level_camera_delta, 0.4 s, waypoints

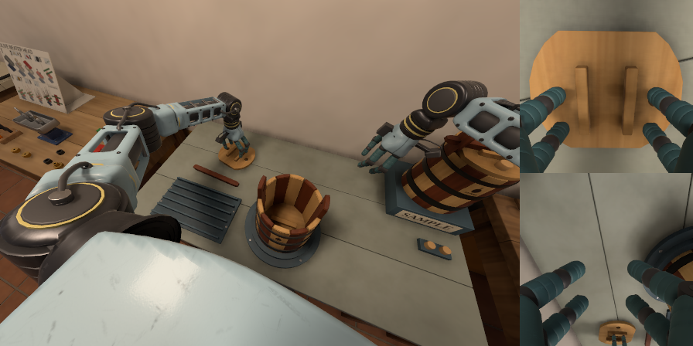R 330 409 328, -18 98 11, -50 0 -87, 36, tips 18 -26 131, 19 26 131, -19 26 131, -19 -25 131. L -109 579 537, -1 100 0, -81 0 59, 71, tips 19 44 131, 19 -43 131, -19 -44 131, -19 44 131. Base. Head 28 55. Camera 634, 0 82 57, 100 0 0

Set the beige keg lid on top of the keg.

R500500500500500500501t500500500i500500500m500500500r500500500 L499522501501499499485t500491500i500508500m500508500r500492500 B500500500
